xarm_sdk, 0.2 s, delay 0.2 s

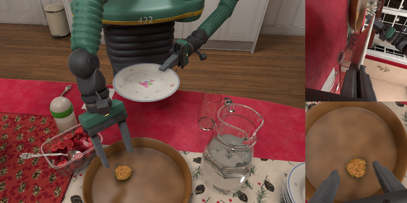R 678 -157 87, 34 18 -92, 47 -88 0, 66. L 321 50 113, 63 -76 -16, 10 -12 99, 4. Camera 1094 -135 616, -75 14 -64, 18 98 0
right.set_servo_cartesian([678.4, -156.7, 86.7, -179.9, -23.0, 28.0])
right.set_gripper_position(509)
left.set_servo_cartesian([320.8, 49.6, 113.3, 99.3, 0.0, 39.6])
left.set_gripper_position(28)

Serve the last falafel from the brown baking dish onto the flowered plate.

right.set_servo_cartesian([680.2, -154.0, 55.5, -179.9, -22.8, 28.0])
right.set_gripper_position(454)
left.set_servo_cartesian([320.7, 49.3, 114.7, 98.3, 0.0, 39.6])
left.set_gripper_position(2)
